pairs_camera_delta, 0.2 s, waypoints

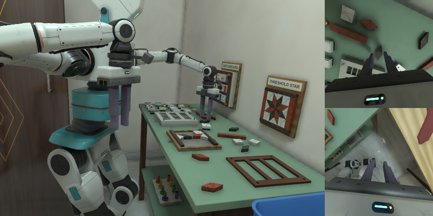R -126 45 653, -6 97 24, -52 17 -83, 33. L 252 44 1302, -5 97 25, 67 22 -71, 37. Base. Camera 392, 6 -97 -25

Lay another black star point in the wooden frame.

R: position x=+0 y=+0 z=+0 | L: position x=+0 y=+13 z=+3
